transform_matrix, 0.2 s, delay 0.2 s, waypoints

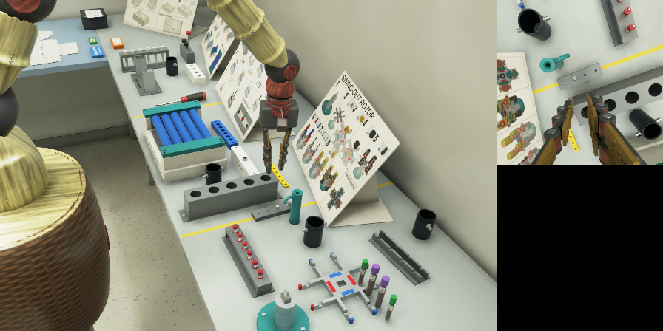R 658 69 156, 0 0 -100, -96 28 0, 22. Base. Camera 205 -851 886, 31 75 -59, 93 -36 3
matrix: -0.282 -0.959 -0.002 0.658 -0.959 0.282 0.000 0.069 0.000 0.002 -1.000 0.156; gripper: 0.022
base: 0.000 0.000 0.000

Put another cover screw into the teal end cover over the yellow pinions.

matrix: -0.024 -1.000 -0.003 0.665 -1.000 0.024 -0.001 0.047 0.001 0.003 -1.000 0.094
base: 0.000 -0.001 0.000
